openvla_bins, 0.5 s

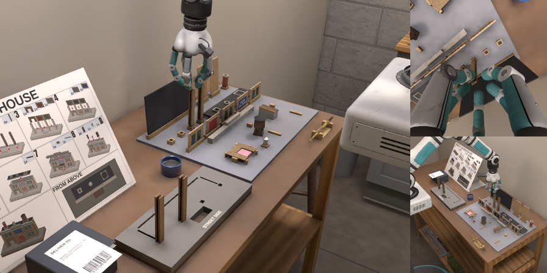R -38 -152 1315, -8 86 51, -85 -33 42, 29, tips 0 -23 147, 21 -7 147, 13 18 146, -13 18 146, -22 -7 147. Base. Camera 690, 4 -87 -49

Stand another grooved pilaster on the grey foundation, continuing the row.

129 131 147 129 127 129 47 128 128 128 128 128 128 128 128 128 128 128 128 128 128 128 128 128 128
